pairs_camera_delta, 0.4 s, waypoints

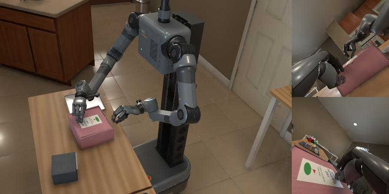R -348 124 1503, -2 99 -14, 4 -14 -99, 10, tips 17 33 124, 25 61 125, 6 60 125, -13 40 66. L -166 129 1561, -68 73 7, 55 44 72, 13, tips 16 -32 123, 25 -61 124, 6 -64 125, -13 -40 67. Base. Camera 1129, 5 -80 -60

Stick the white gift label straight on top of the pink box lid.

R: position x=+43 y=+13 z=-7 rotation rx=-0.1 ry=-0.2 rz=-0.4 grip=+10 thumb thumb_x=-3 thumb_y=-9 thumb_z=+1 index index_x=+0 index_y=+0 index_z=+0 middle middle_x=+0 middle_y=+0 middle_z=+0 ring ring_x=+0 ring_y=+0 ring_z=+0 | L: position x=+30 y=+10 z=-60 rotation rx=+0.6 ry=-3.6 rz=-2.6 grip=+46 thumb thumb_x=+0 thumb_y=+25 thumb_z=+0 index index_x=+2 index_y=-25 index_z=+0 middle middle_x=+0 middle_y=-22 middle_z=+0 ring ring_x=+0 ring_y=+0 ring_z=+0 | base forward=+0 left=+0 turn_left=+0.0
